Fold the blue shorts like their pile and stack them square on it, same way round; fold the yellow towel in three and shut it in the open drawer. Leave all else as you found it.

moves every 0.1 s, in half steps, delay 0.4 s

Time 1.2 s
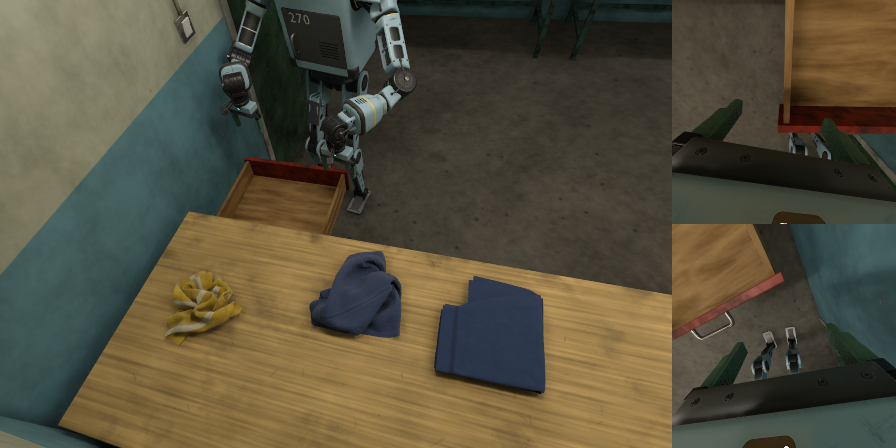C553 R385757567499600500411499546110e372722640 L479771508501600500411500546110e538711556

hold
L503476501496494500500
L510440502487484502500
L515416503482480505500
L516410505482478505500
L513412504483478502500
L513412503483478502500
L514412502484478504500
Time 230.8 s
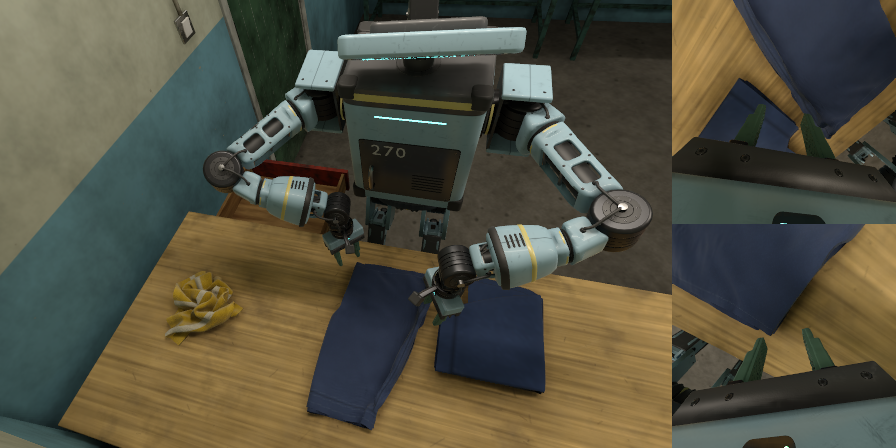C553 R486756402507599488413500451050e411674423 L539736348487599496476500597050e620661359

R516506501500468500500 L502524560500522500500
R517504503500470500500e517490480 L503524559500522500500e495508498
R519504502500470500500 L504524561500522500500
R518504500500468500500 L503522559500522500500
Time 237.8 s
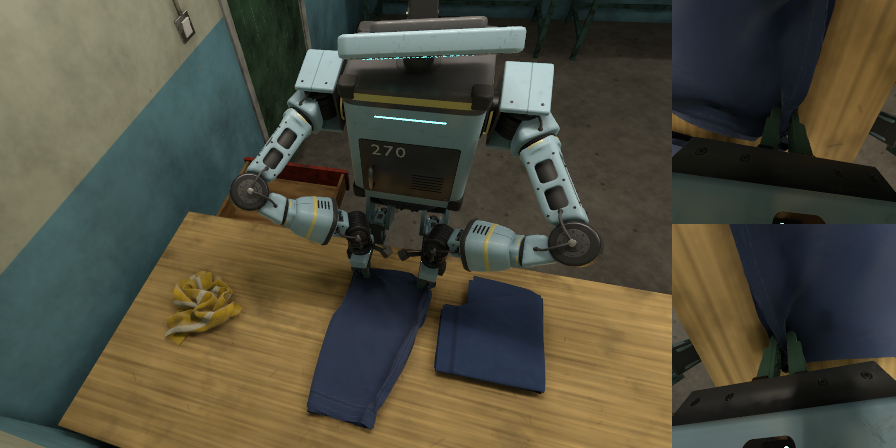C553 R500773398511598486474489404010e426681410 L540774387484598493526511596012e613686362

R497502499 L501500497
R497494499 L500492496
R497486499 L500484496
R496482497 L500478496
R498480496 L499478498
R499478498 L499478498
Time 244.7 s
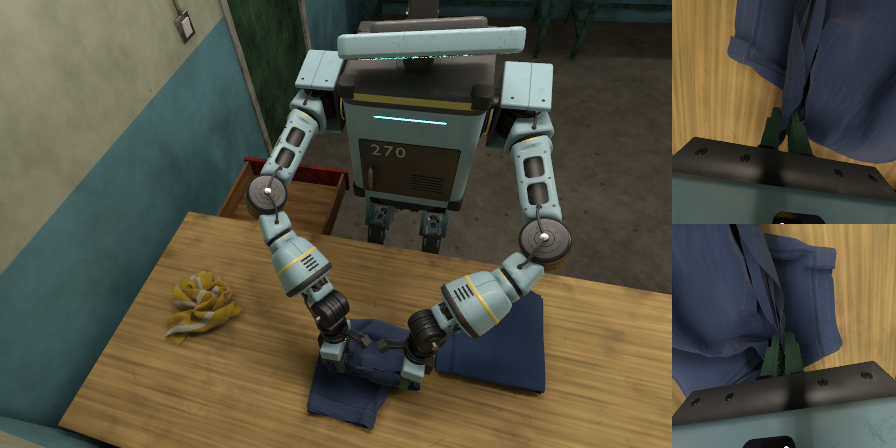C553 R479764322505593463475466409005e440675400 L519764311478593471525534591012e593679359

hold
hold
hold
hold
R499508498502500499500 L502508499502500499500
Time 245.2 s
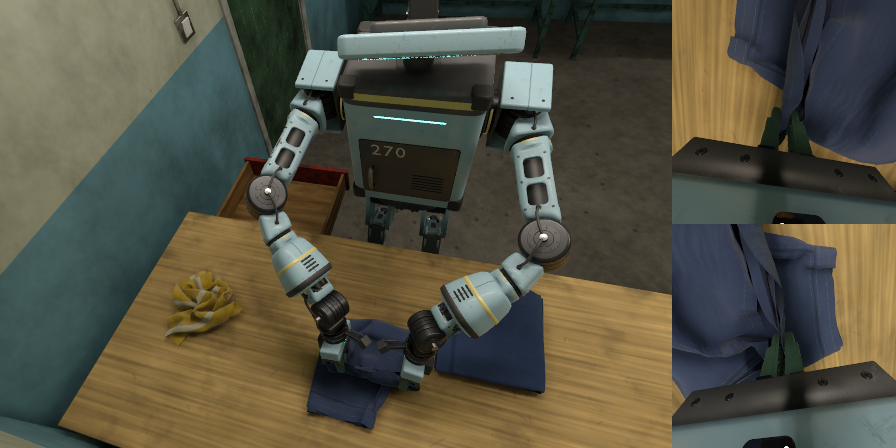C553 R479764322505593463476466409005e440676400 L519764311478593472525534591012e593679359

R499516498504502498500 L501516497504500498500
R499520498505502497500 L499518498504500498500
R497516495504500500510 L498516496502500499506
R499508494503500501504 L498508496
R500502496500500500505 L499502494502500499510
R497498495 L499498494
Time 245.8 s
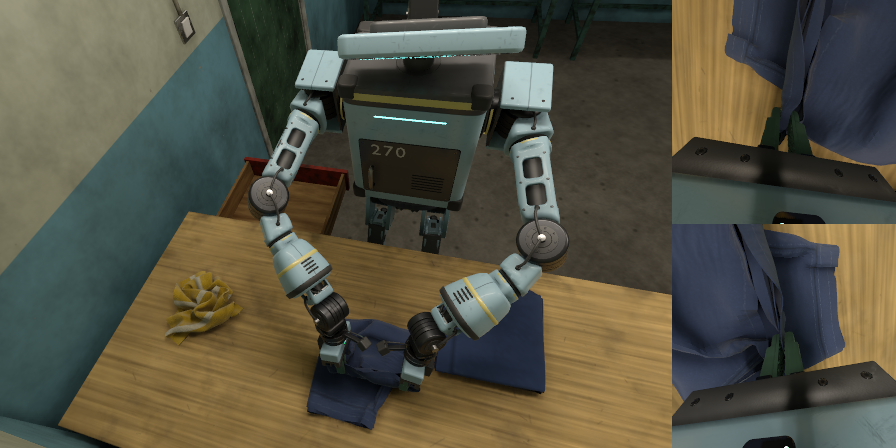C553 R479766322505594465475467409005e441677400 L519766311478594473525532591012e592681359

R497498495500500500509 L499498494500500500500
R499498494 L497498495
R499498494500500500508 L497498495500500500507
R499498494 L499498494
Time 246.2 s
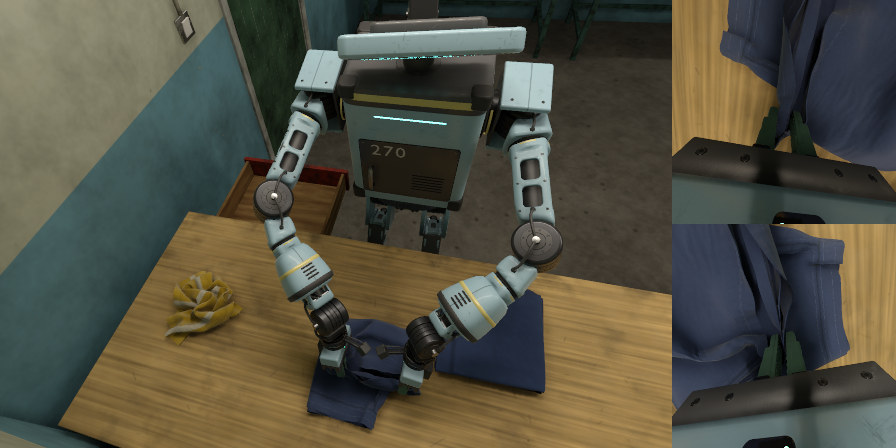C553 R479768321505594467474469408012e444679399 L519768310479594474525531592023e590682360

R499498494500500500507 L499496494500500500507
R498498492 L497498495
R498498492500500500507 L497498495500500500508
R499498494 L499498494
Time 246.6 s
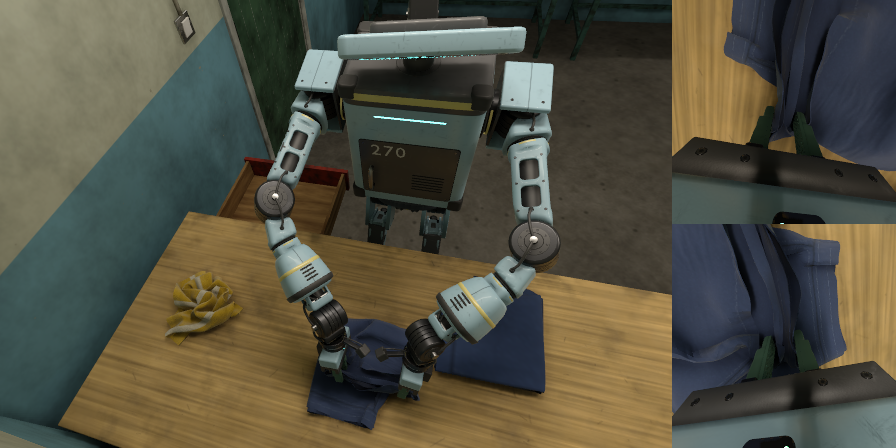C553 R478768320506594467474469408029e445680399 L519768309479594474525531592030e589682360

R497496495 L500496491
R496486493 L498488492
R497478490 L498478492
R497474490 L497474490
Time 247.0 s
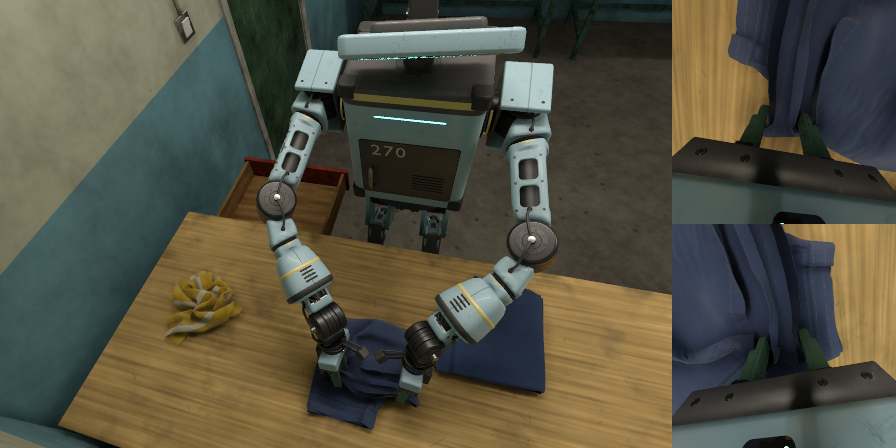C553 R478767318506594467474470408043e446680399 L518767307479594474525531592045e588682360

R498476492 L497474490
R497476490 L497474490e497480495
R497474490 L497474490
R497474490 L497476490
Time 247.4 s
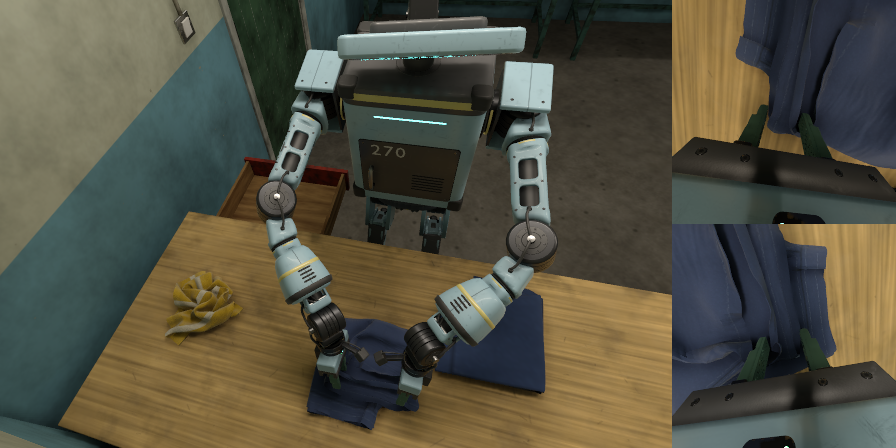C553 R477764317506594467474469408043e446679398 L518764306479594474525531592045e587681360

R497476490 L497478490
R499486494 L499486494
L499494498
hold
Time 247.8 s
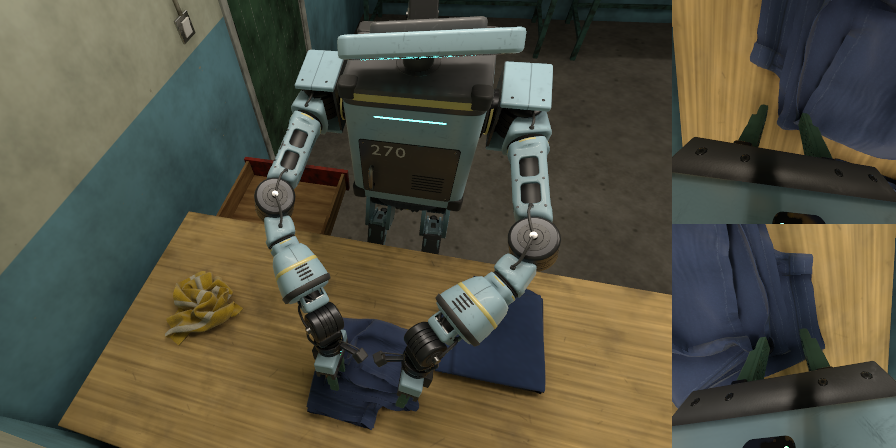C553 R477759314505594467474469408043e446676398 L517759303479594474525531592045e587678359

hold
hold
hold
hold
R489478514507502496507e483478502 L514478506506498499507
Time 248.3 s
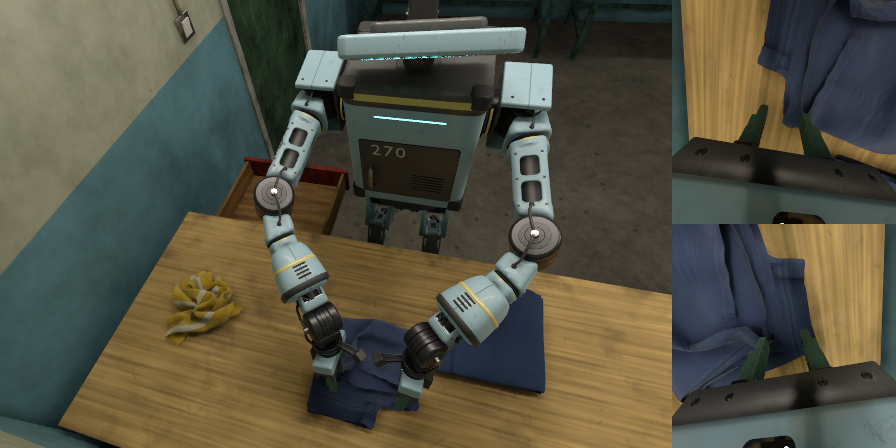C553 R476756313505594467474469408043e446675397 L517756302479594474525531592045e587676359

R478456527513504495515 L529456512513496498514
R473442530513504495500 L534444514514496497500
R476450532515504494507 L533452517518496495507
R475448531518504495500 L532450515518496495500
R475448531518504495507 L531448513516496496507
R475448531515504494500 L532448515516496496500e523466497
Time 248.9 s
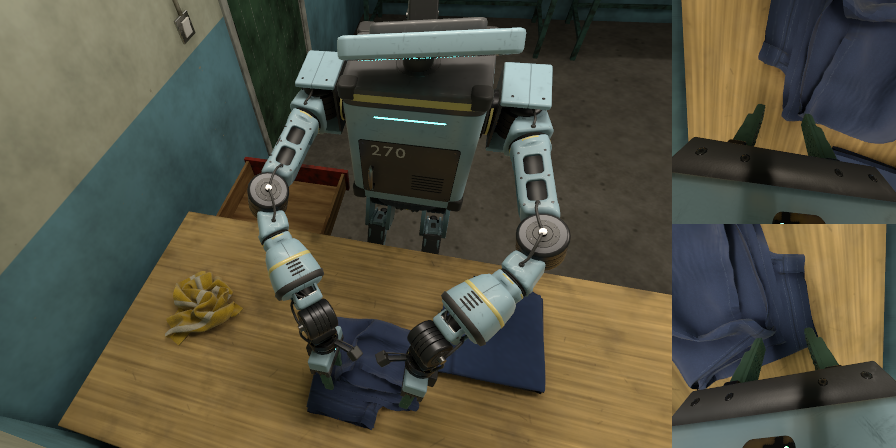C553 R474751316506596471472474407059e442671398 L520750303480595478524526593059e590673357

R475448531515504494507 L532448515516496496508
R475446531515504494500 L532448515516496496500
R476452532516504496507e480468513 L531452516516496496506
R485464541511502499500 L522464529509494495500
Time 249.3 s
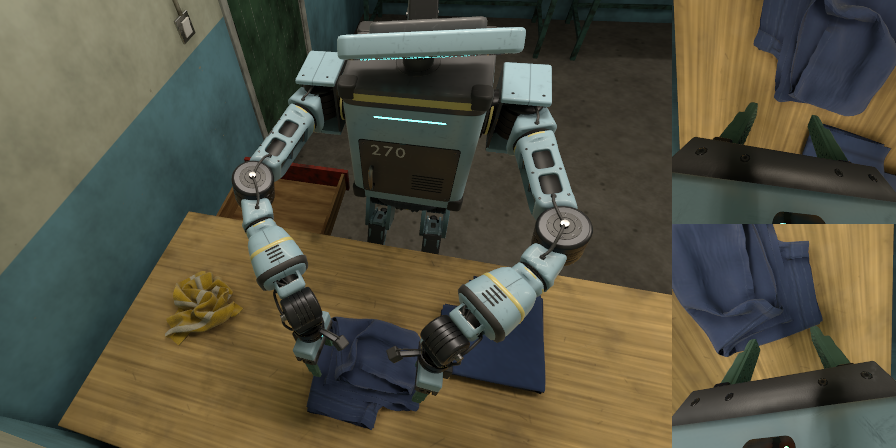C553 R468739323509598483469487406073e435664401 L527739307483598490521514597073e597667357

R494478550504500503506 L512478545502492495507
R499486555502500504500 L509484554500492496500
R499484555502500504507 L508486554500492496507
R499486555503500505500 L507486553500494496500e522478504
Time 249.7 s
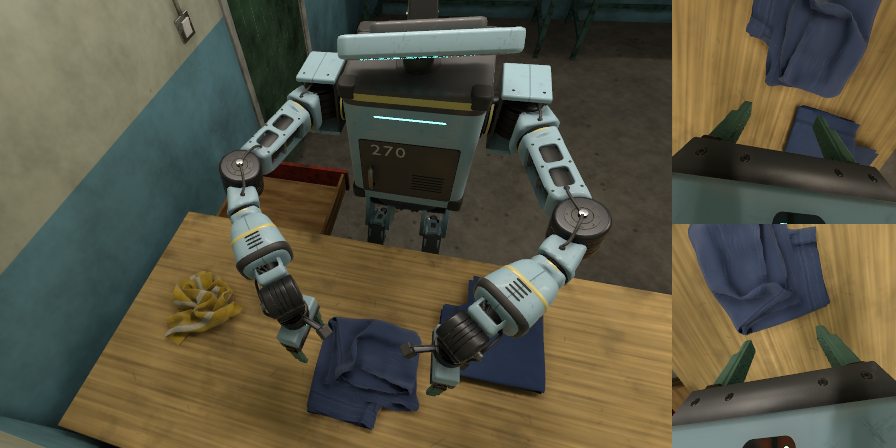C553 R463728330513599494465498406087e429658404 L534728310486599501519502598087e602661356

R501486549 L506486546500494496500
R500492531 L504492529
R499498512503500501500
hold
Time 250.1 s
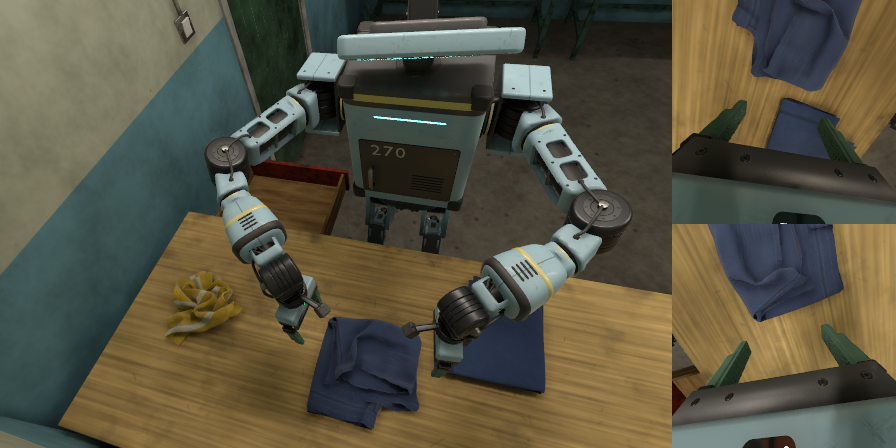C553 R462724341510599496465500406100e421654411 L536724321489599501512501599101e609657357

hold
hold
hold
hold
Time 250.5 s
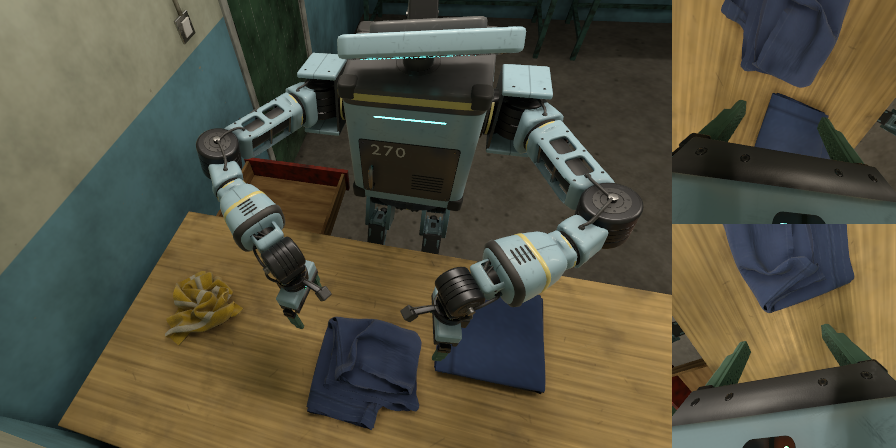C553 R462722349508600497465500406100e417651414 L537722328491600500510501600101e612655358

L498498501
hold
hold
hold
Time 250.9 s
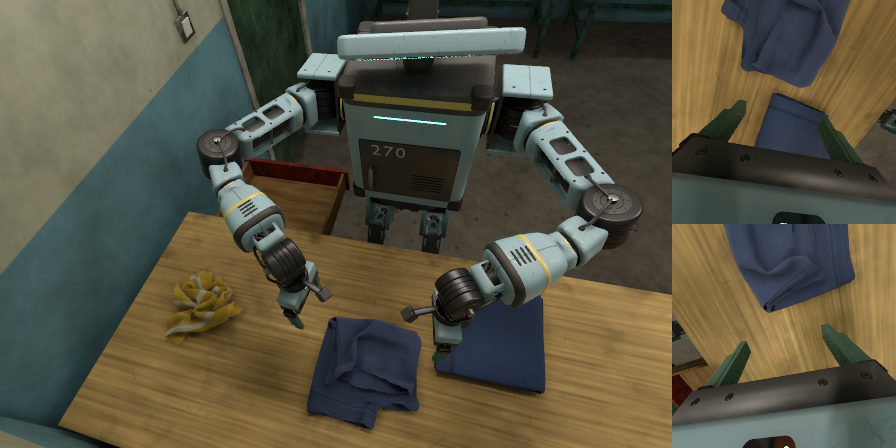C553 R462722348508600497465500406100e417651414 L537722328491600500510500600101e612655358

R513530504494496501490e502504499 L495530512496504500489
R528558510490494503479 L488560524490508503479
R534570514490494503500 L487572531488512504500
R533568512488494504489 L486568530488512504489
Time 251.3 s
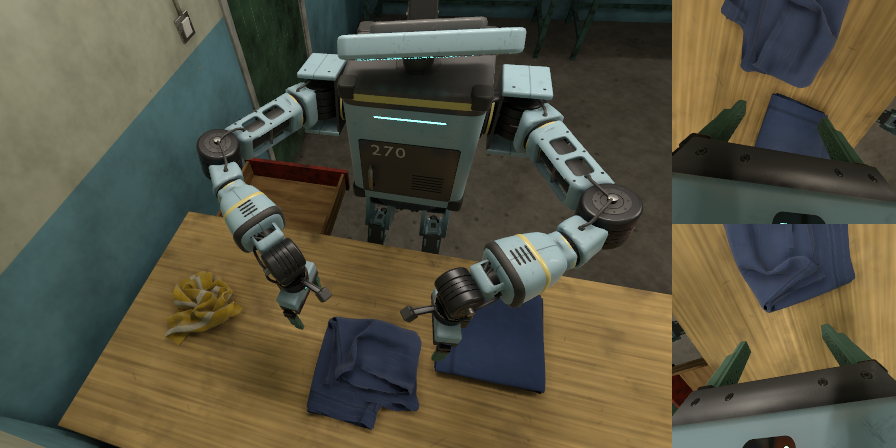C553 R462722348508600497465500406100e417651414 L537721328491600501510500600101e611654358

R533568512487494502500 L484566531490510503500
R533566512487496502490 L484566531490510503490e490526498
R531568511487496502500 L484568531488512504500e488526499
R531564511490494503500 L487566527490510503500
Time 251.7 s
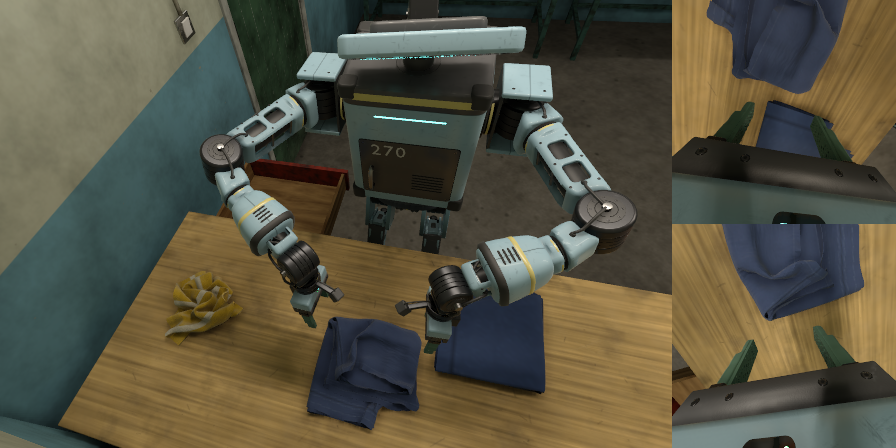C553 R468734351507599491469493405072e418655413 L534734333489599494517507598073e612659358

R524552508494496501500 L492552520495506503500
R513542504e513518491 L495540512
R507534501 L495534507
R509532500 L495534507
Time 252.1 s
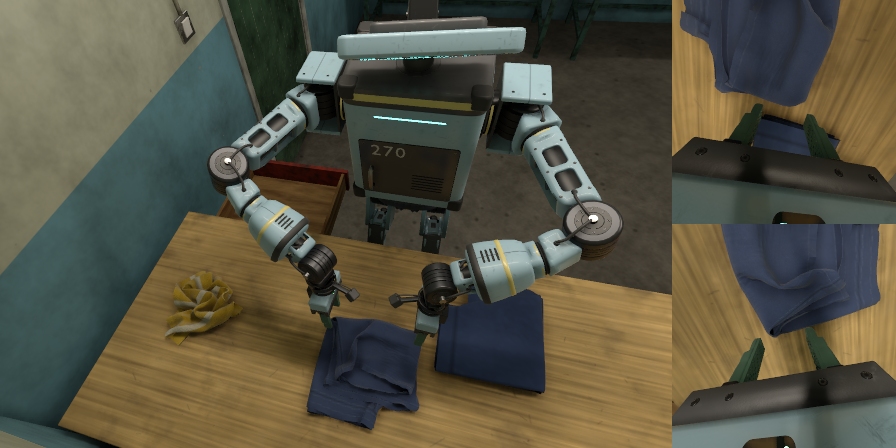C553 R475749353506598482473484405058e420662411 L531749340487598487524516596058e610666357

R510534502 L496534506
R508532503 L496532506
R505528502 L498528505
R502524499 L499524503
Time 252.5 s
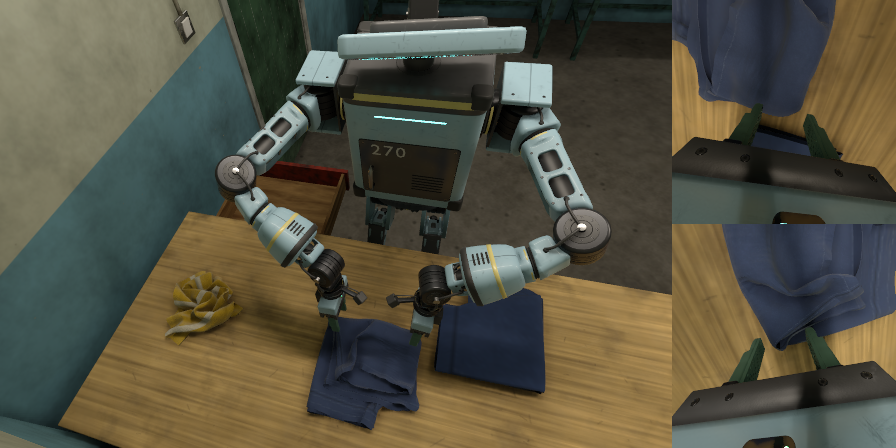C553 R478758354506598480474482405058e423667409 L529758342485598486526517595058e607671358

R500522500 L500522500
R500522500 L500522500
R500524500 L500524500
R500522500 L500522500
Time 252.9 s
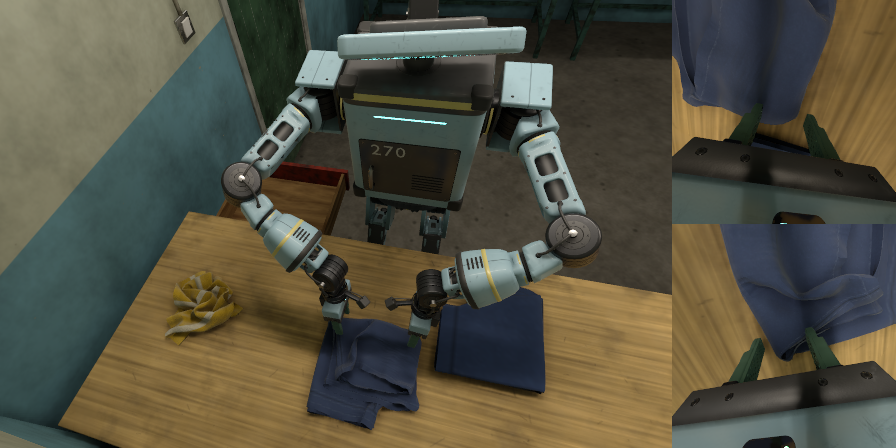C553 R480765354506598480474482405058e425672408 L529765344485598486526517595058e606676358

R500512500 L500512500
hold
hold
hold
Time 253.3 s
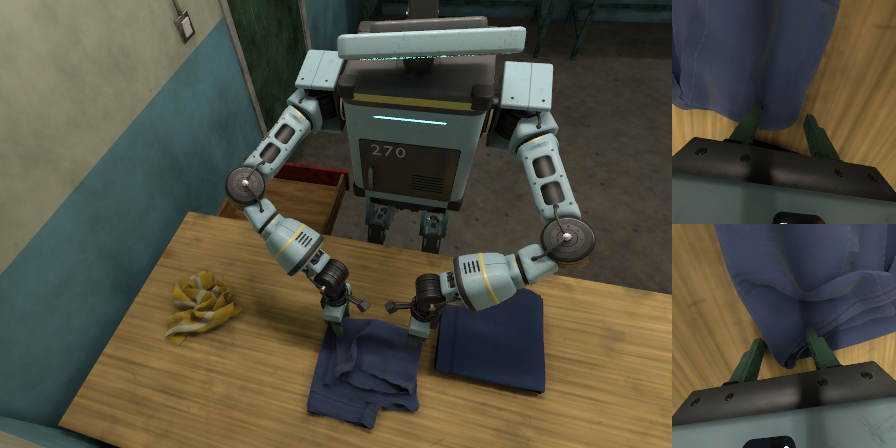C553 R480770354506598480474482405058e426675408 L529770344485598486526517595058e604679359

hold
hold
L502500499
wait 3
L500502500
R499504498 L500506500
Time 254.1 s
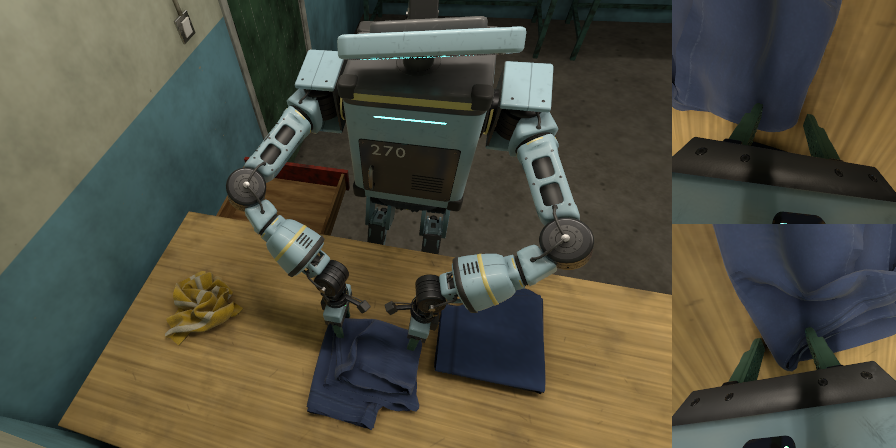C553 R480771354506598480474482405058e427676408 L529771344485598486526517595058e604680359

R499506498 L499508498
R502508499 L499506498
R502506499 L497504499
R502506499 L498506501
R499506498 L500506500
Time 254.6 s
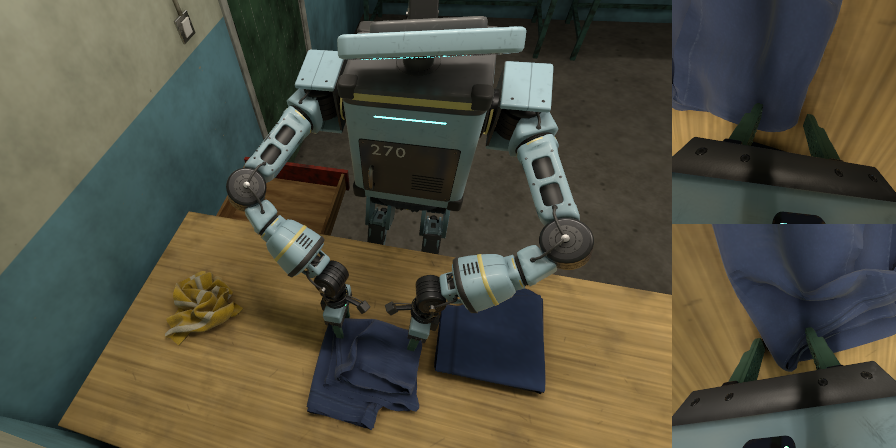C553 R480771354506598480474482405058e427676408 L529771344485598486526517595058e604680359

R499508498 L499506498
R499506498 L499506498
R499506498 L500506500
R499508498 L500506500
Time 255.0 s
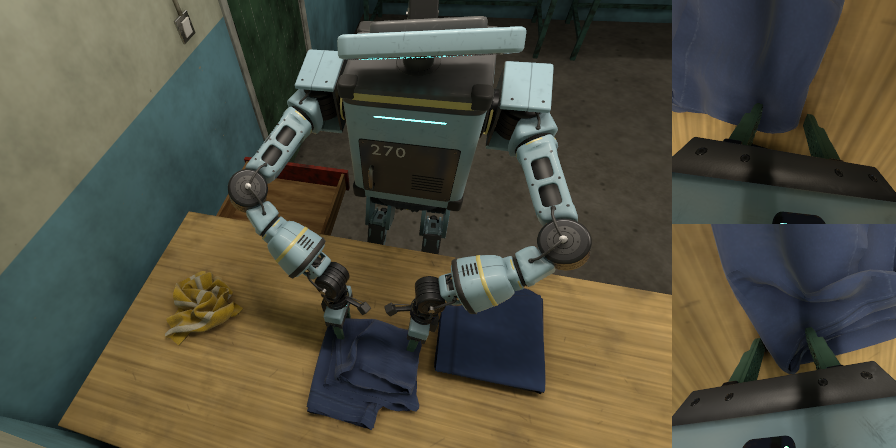C553 R480773354506598480474482405058e428677408 L529773343485598486526517595058e604681359

hold
R500506496500500500491 L498506496500500500492
R498506492 L499506494
R497504490498500501483 L496504488500500500488
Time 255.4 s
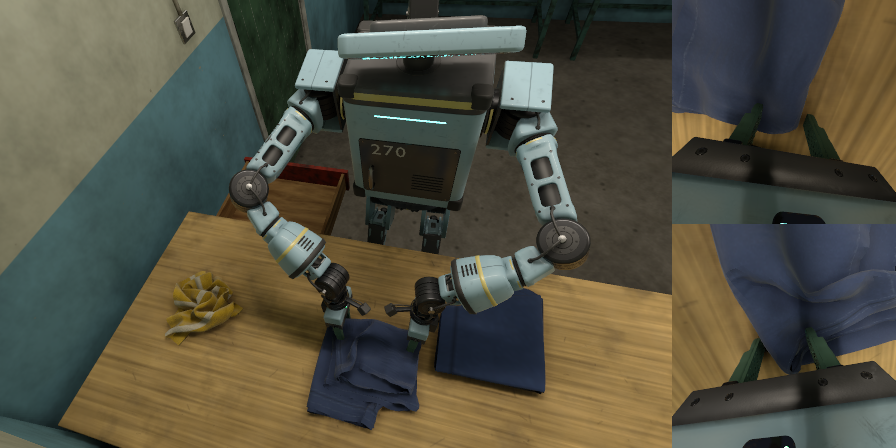C553 R480773354506598480474483405058e428678408 L529773343485598486526518595058e603681360

R498502487 L496502488
R498500487498500501492 L497502490500500500492
R496500488 L499502489
R497502490500500500490 L497504490500500500490
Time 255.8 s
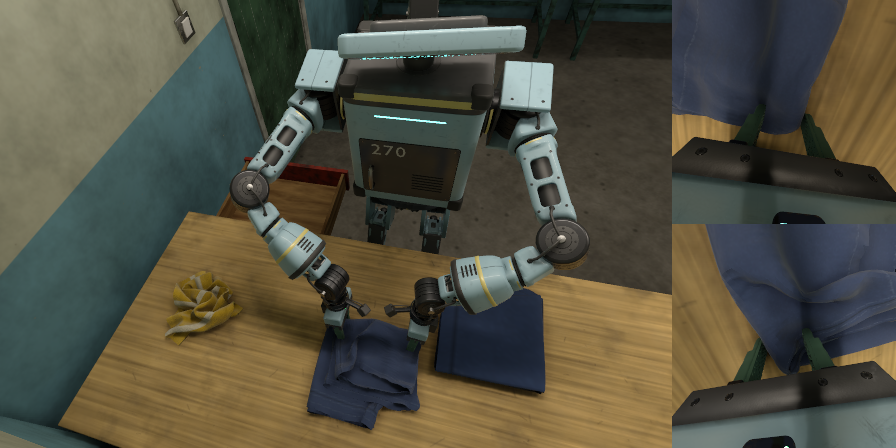C553 R480773354506598481474483405043e428678408 L529773343486598486526517595044e603682360

R497502490 L497504490
R497504490500500500492 L498504492500500500490
R497504490 L499504489
R499504494500500500491 L500506491502500499491
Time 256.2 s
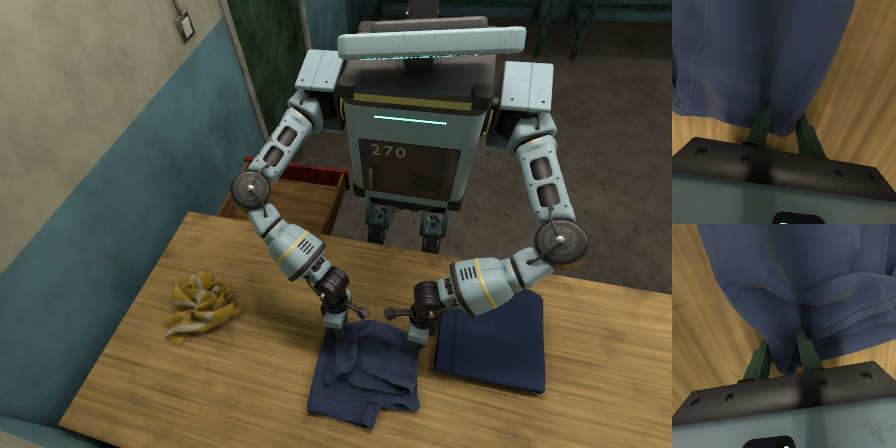C553 R479773351505598481475482405028e429678407 L528773340485598486526517595028e602682359

R498504496 L500506496
R496508497
hold
R497506499500502500496
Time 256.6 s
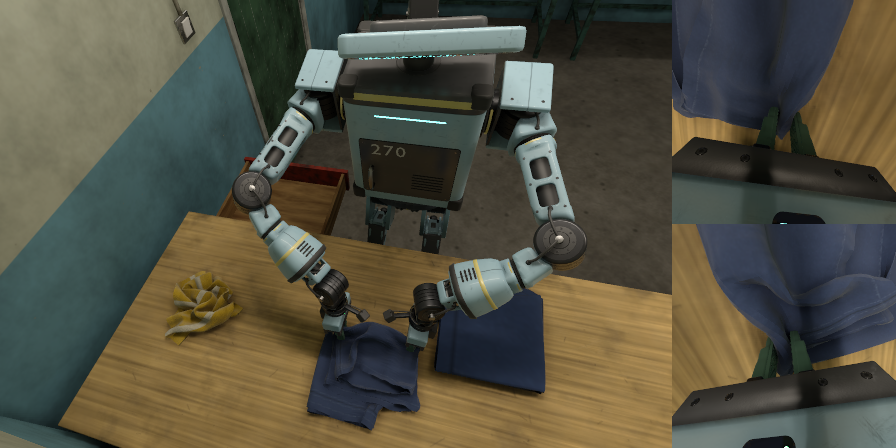C553 R479773349505598480475482405014e430678407 L527773339485598486526518595015e602682359

R497508499
R497508499500500500490 L501508497499500498490
L501506497
R496508500503500501495 L502506499500500500493
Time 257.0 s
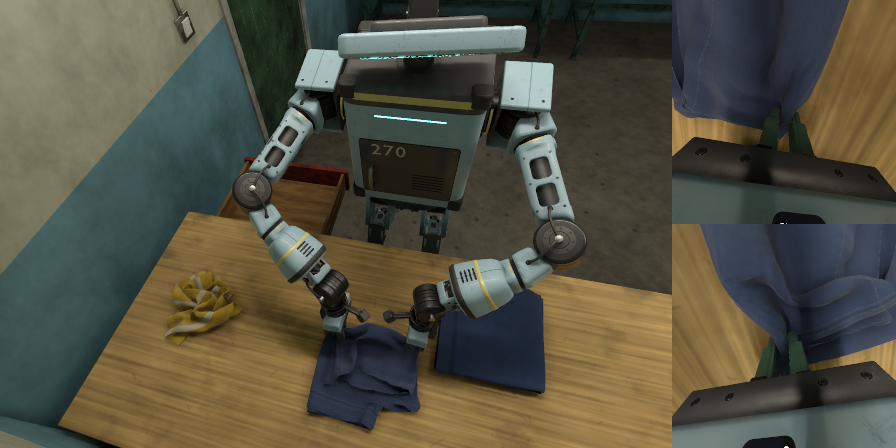C553 R479773349505598480475482405013e430678407 L527772339485598486526517595014e602681359

R496508500503500501495 L501508497502500499494
R496508500502500499495 L499508498502500499494
hold
L502506499
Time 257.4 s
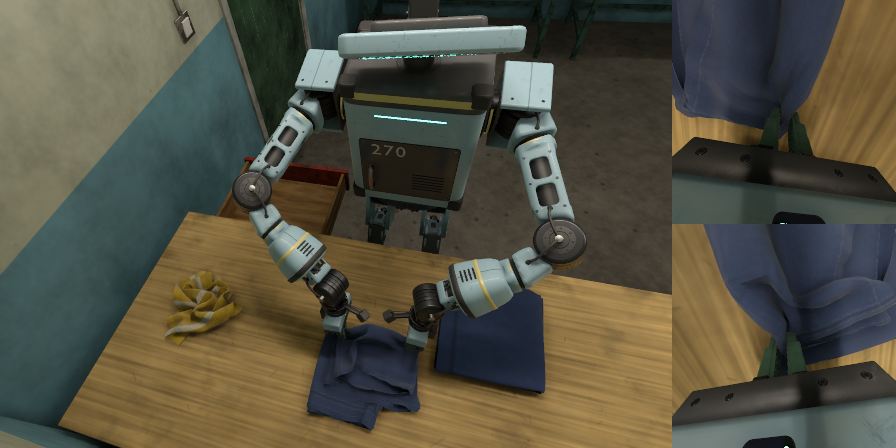C553 R479773349506598479475481405009e430678407 L527772339485598486526518595013e601681359

R496508500501502502500
hold
hold
hold
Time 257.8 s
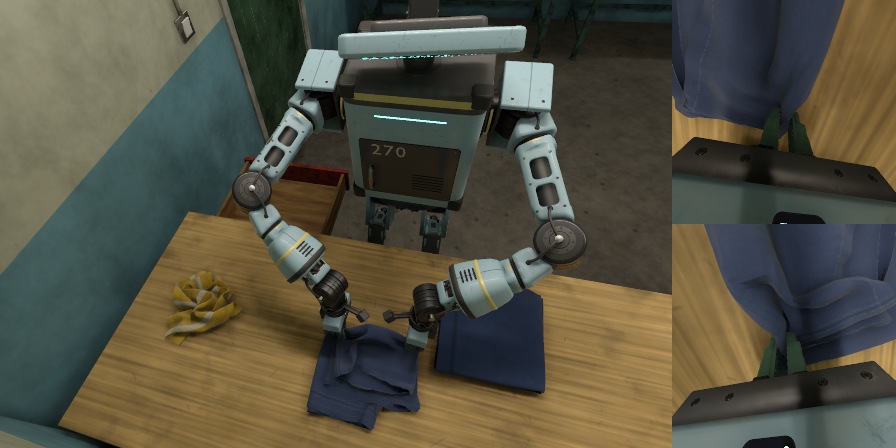C553 R479773349506598480475482405009e430678407 L527772339485598486526518595013e602681359

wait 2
R496506502
R496506502503500501500
L499506498
R497506499 L499504498501498497500
R497504499 L502502499
R497494499 L501494497
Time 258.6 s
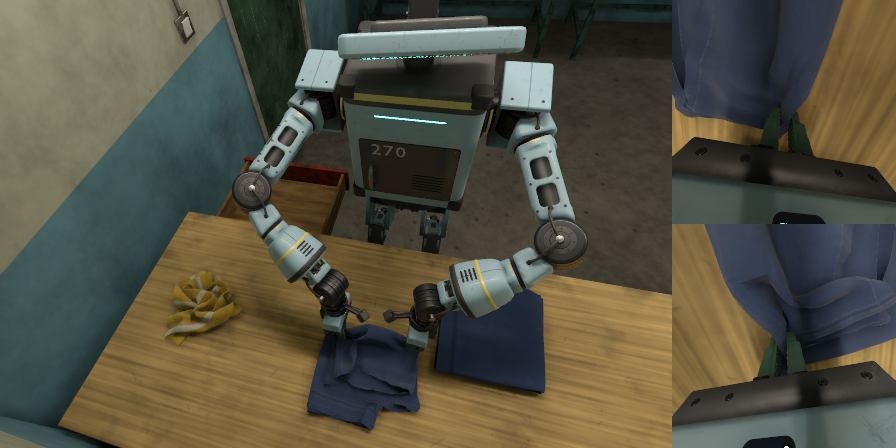C553 R479773349506598480474482405009e430678407 L527772339485598486526518595013e602681359

R497484499 L500486496
R497478499 L498478496
R499476498 L499476498
R499474498 L499476498
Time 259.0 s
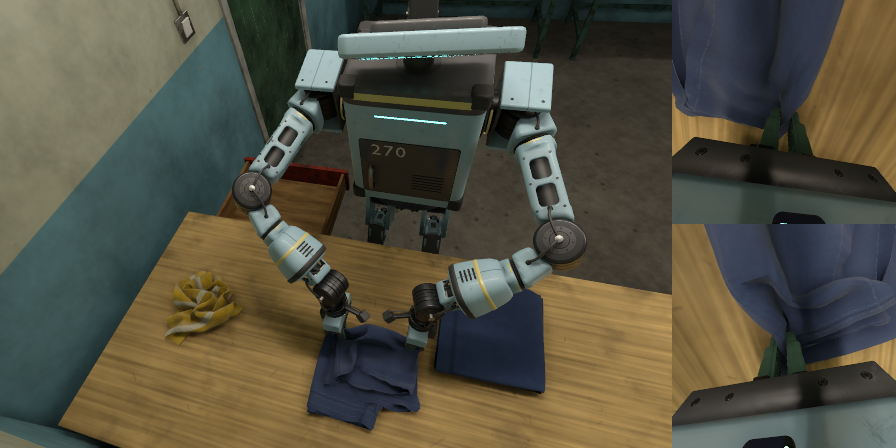C553 R479772349505598480474482405008e430678406 L527772339486598486526517595012e601681359

R499476498 L499478498
R499474498502500499500 L501476497
R499474498 L501476497
R499476498 L499476498
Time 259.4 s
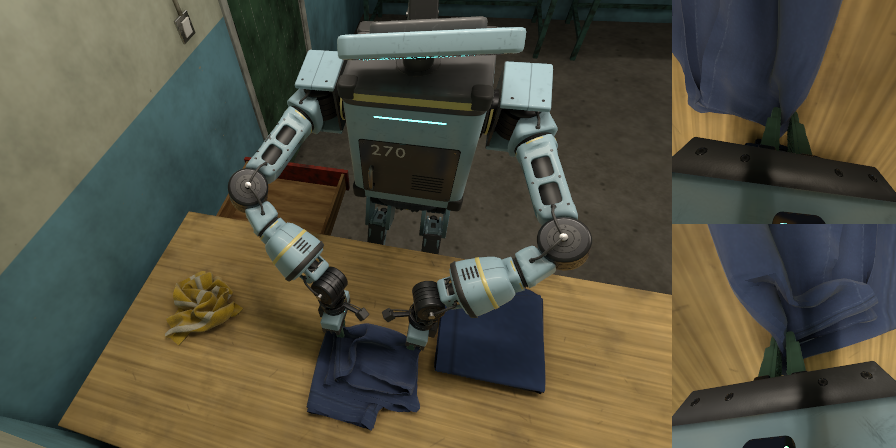C553 R479767348505598481474482405008e428676407 L527767338486598486526517595011e602679359

R499478498 L499480498
R500486500 L500488500
hold
hold
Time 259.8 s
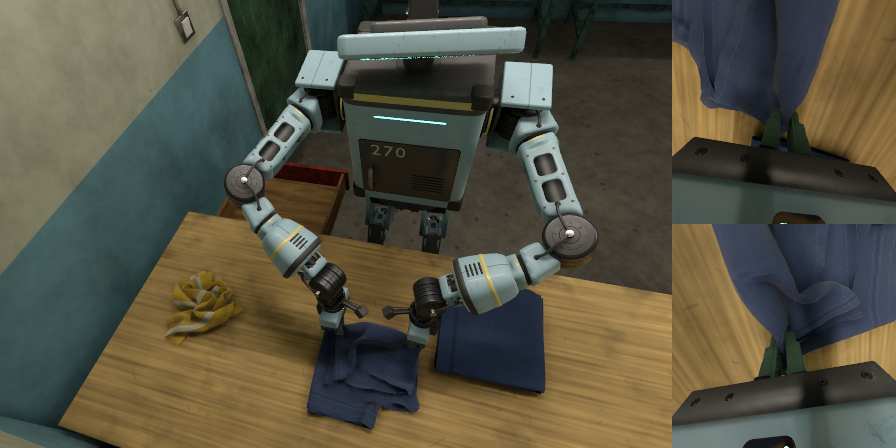C553 R478761348505598481474483405008e427672407 L527761337486598486526517595011e604676358

hold
L500500500
R502498499 L500498500
R501482497 L498482496
R499464494e496474497 L498464492
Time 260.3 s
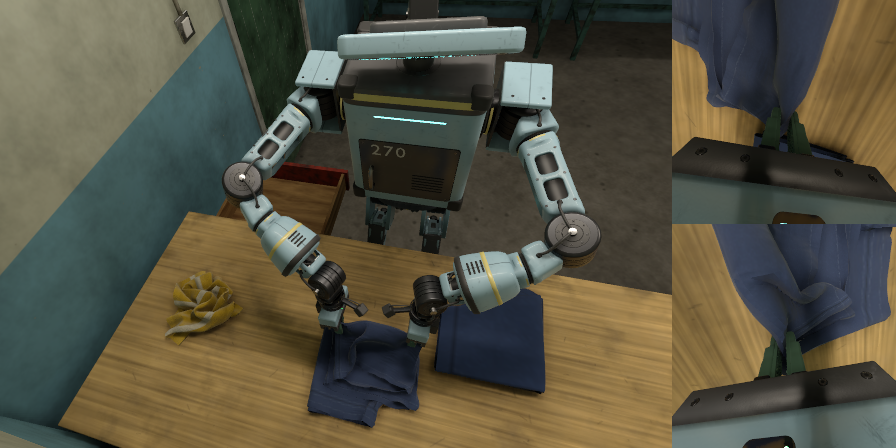C553 R478759347505598481474483405008e426671407 L527759337486598486526517595011e604674358

R497456495 L499456489
R498456496 L499456489e503472496
R499454494 L496456488e503470496
R499454494 L496456488e504474498
R497456495 L497458490501502502500e504478500
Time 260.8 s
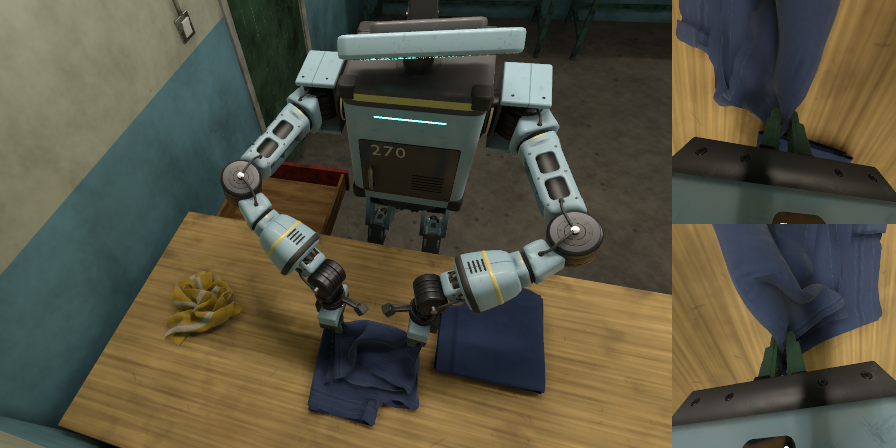C553 R478755347505598481474483405008e426668407 L527755336486598486526517595011e605672358

R499456494 L499456489
R500456496 L499456489500500500500
R500458496500500500500 L497456490
R499452498 L497452495
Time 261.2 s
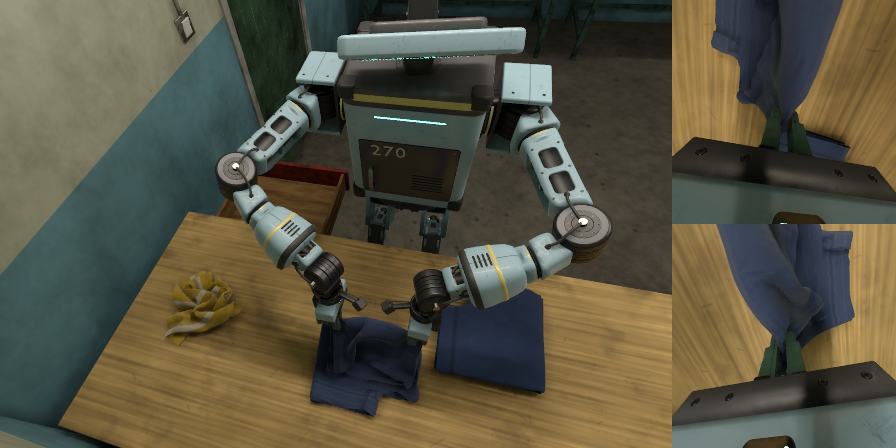C553 R478745345505598481474483405008e425663407 L526745333486598486526517595011e605667357

R501450502 L500452500
R501450502502500499500 L501452502502500499500
R501450502 L502450504
R499452503502500499500e497470504 L502452504502500499500
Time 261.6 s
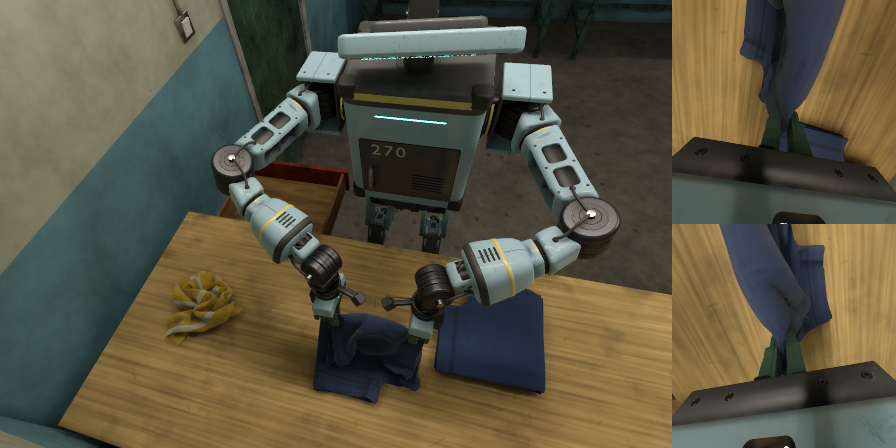C553 R478734344505598481474483405008e424656408 L526734331485598486526517595011e606660357

R502452504502500499500 L501452502e503470501
R502452504 L501452502502500499500
R501448502502500499500 L501448502502500499500
R499450503 L502452504
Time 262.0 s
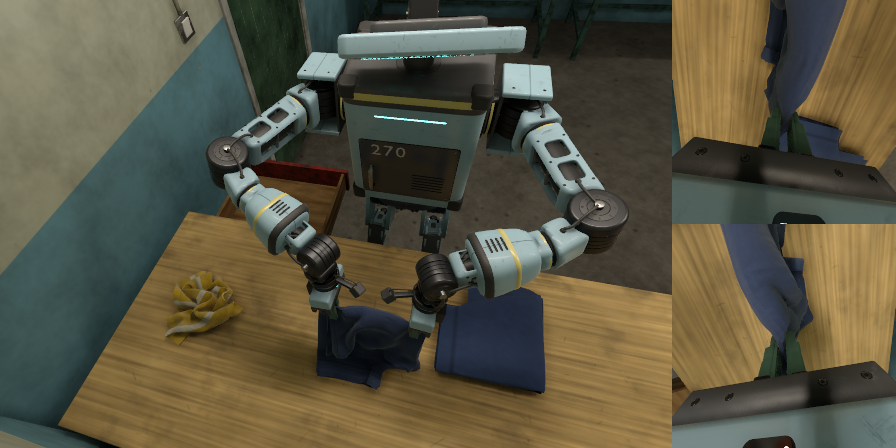C553 R478724344506598482474484405008e423653409 L526724331486598487526516595011e607657357

R501454502502500499500 L501454502502500499500
R501472502 L500472500
R501492502 L500492500
hold
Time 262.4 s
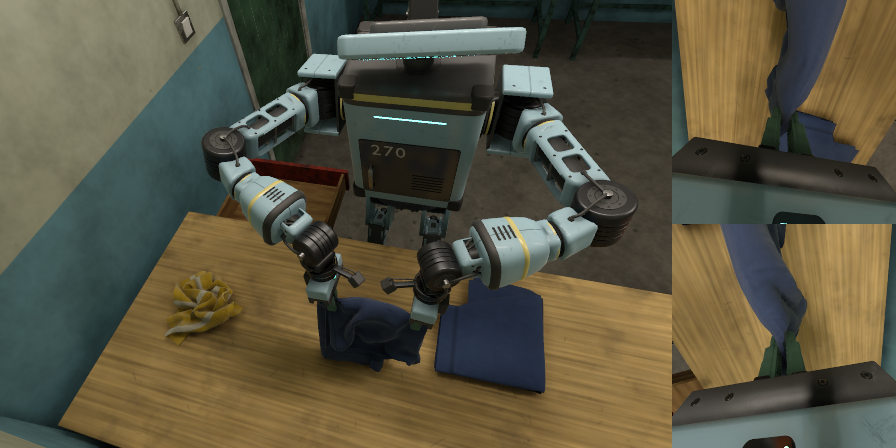C553 R478713345506598483474485405008e423647410 L526713332486598488526515595011e608651357

hold
hold
R500498500
R499498498
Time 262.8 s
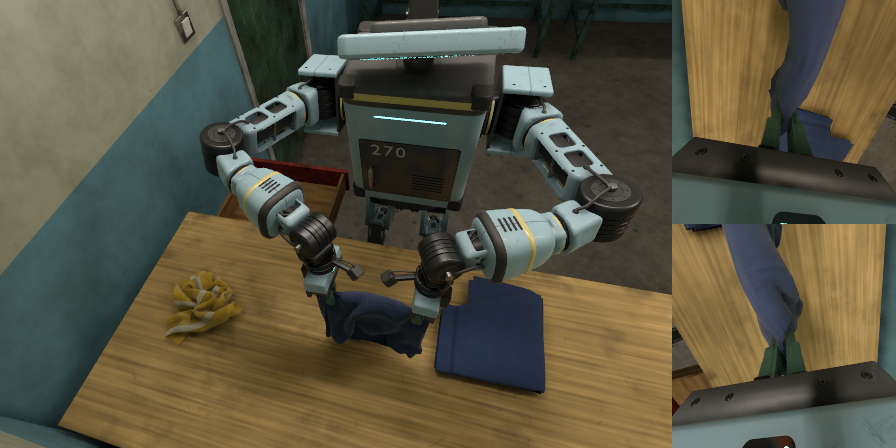C553 R478707345506598484474486405008e422644411 L526707332486598489526514595011e608648358

R499496498
hold
hold
hold
